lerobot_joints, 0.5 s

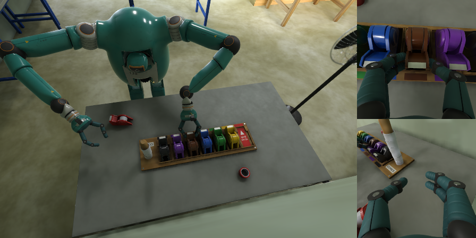R joints 84 88 -95 112 -36 3 -145, 541 -226 134, 62 61 -49, 70 -71 0, 37, tips 0 -28 145, 12 26 147, -12 26 147. L joints 97 67 -107 117 -148 54 11, 552 226 53, 68 1 -73, 1 -100 0, 42, tips 0 31 146, 12 -28 146, -12 -28 146. Torso joints 474. Base. Camera 909 72 879, -49 11 -87, 18 98 3
{"right_j1.pos": 84.1, "right_j2.pos": 87.8, "right_j3.pos": -94.7, "right_j4.pos": 112.5, "right_j5.pos": -36.0, "right_j6.pos": 2.9, "right_j7.pos": -144.8, "right_grip.pos": 29, "right_thumb_x.pos": 0.0, "right_thumb_y.pos": -27.6, "right_thumb_z.pos": 145.3, "right_index_x.pos": 11.5, "right_index_y.pos": 26.5, "right_index_z.pos": 146.7, "right_middle_x.pos": -11.5, "right_middle_y.pos": 26.2, "right_middle_z.pos": 146.5, "left_j1.pos": 96.6, "left_j2.pos": 66.8, "left_j3.pos": -107.4, "left_j4.pos": 116.8, "left_j5.pos": -147.6, "left_j6.pos": 53.7, "left_j7.pos": 11.2, "left_grip.pos": 33, "left_thumb_x.pos": 0.0, "left_thumb_y.pos": 30.6, "left_thumb_z.pos": 145.8, "left_index_x.pos": 11.5, "left_index_y.pos": -28.2, "left_index_z.pos": 145.9, "left_middle_x.pos": -11.5, "left_middle_y.pos": -28.1, "left_middle_z.pos": 145.7, "t1.pos": 474.1, "forward.pos": 0.0, "left.pos": 0.0, "turn_left.pos": 0.0}

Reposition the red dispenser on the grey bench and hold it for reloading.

{"right_j1.pos": 84.1, "right_j2.pos": 87.9, "right_j3.pos": -94.7, "right_j4.pos": 112.5, "right_j5.pos": -36.0, "right_j6.pos": 2.9, "right_j7.pos": -144.8, "right_grip.pos": 29, "right_thumb_x.pos": 0.0, "right_thumb_y.pos": -27.0, "right_thumb_z.pos": 145.4, "right_index_x.pos": 11.5, "right_index_y.pos": 26.0, "right_index_z.pos": 146.8, "right_middle_x.pos": -11.5, "right_middle_y.pos": 26.9, "right_middle_z.pos": 147.0, "left_j1.pos": 97.5, "left_j2.pos": 68.4, "left_j3.pos": -107.1, "left_j4.pos": 119.8, "left_j5.pos": -147.1, "left_j6.pos": 55.3, "left_j7.pos": 11.2, "left_grip.pos": 36, "left_thumb_x.pos": 0.0, "left_thumb_y.pos": 32.2, "left_thumb_z.pos": 145.9, "left_index_x.pos": 11.5, "left_index_y.pos": -30.6, "left_index_z.pos": 145.9, "left_middle_x.pos": -11.5, "left_middle_y.pos": -30.6, "left_middle_z.pos": 145.7, "t1.pos": 474.1, "forward.pos": 0.1, "left.pos": -0.2, "turn_left.pos": 0.0}
